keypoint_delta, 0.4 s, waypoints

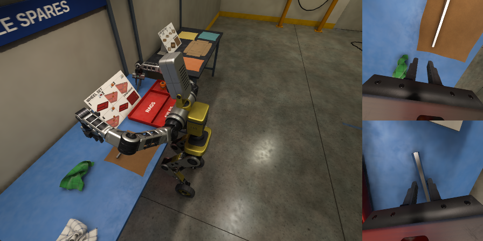R -417 959 1360, -22 98 -1, -97 -22 -3, 26. L -482 802 579, 0 100 0, 94 0 -35, 25. Base. Camera 1005, 0 74 68, 100 0 0

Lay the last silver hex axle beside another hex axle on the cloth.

R493534498501501502501501501 L500500500 B500500500
